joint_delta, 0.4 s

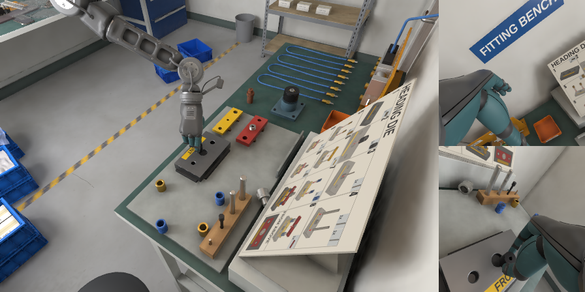R joints -49 28 -4 117 -26 -62 96, 200 -399 69, 0 0 -100, 50 -87 0, 10, tips 16 29 124, 15 63 126, 7 45 63, -10 43 56. L joints 92 16 -85 112 56 -97 93, 456 -57 497, 0 0 -100, -100 0 0, 96, tips 15 12 123, 21 -106 124, 4 -106 125, -13 -107 122. Torso joints 629. Camera 571 -803 658, -39 55 -74, 83 56 -3

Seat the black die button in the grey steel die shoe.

R522490489487486498501490t502521493i503480493r500500500
